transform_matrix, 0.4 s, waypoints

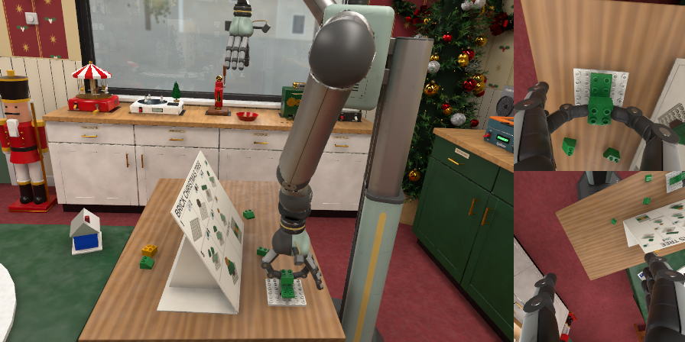R 409 -38 526, 0 0 -100, 0 100 0, 126, tips 0 -75 145, 23 74 147, 0 74 147, -23 74 147. L 131 429 50, 0 -1 -100, 96 28 -1, 25, tips 0 23 128, 23 -80 145, 0 -20 130, -23 -85 142. Base. Camera 64 1168 621, 20 -91 -36, -97 -24 6
right matrix: -1.000 0.000 -0.003 0.409 0.000 1.000 -0.002 -0.038 0.003 -0.002 -1.000 0.526; gripper: 0.126; thumb: 0.000 -0.075 0.145; index: 0.023 0.074 0.147; middle: 0.000 0.074 0.147; ring: -0.023 0.074 0.147
left matrix: -0.279 0.960 -0.002 0.131 0.960 0.279 -0.010 0.429 -0.009 -0.005 -1.000 0.050; gripper: 0.025; thumb: 0.000 0.023 0.128; index: 0.023 -0.080 0.145; middle: 0.000 -0.020 0.130; ring: -0.023 -0.085 0.142
base: 0.000 0.000 0.000

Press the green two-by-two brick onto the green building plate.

right matrix: -1.000 0.000 -0.002 0.409 0.000 1.000 -0.001 -0.038 0.002 -0.001 -1.000 0.526
left matrix: -0.282 0.959 -0.003 0.131 0.959 0.282 -0.010 0.429 -0.008 -0.005 -1.000 0.040; gripper: 0.011; thumb: 0.000 0.008 0.121; index: 0.023 -0.081 0.144; middle: 0.000 0.004 0.115; ring: -0.023 -0.085 0.143
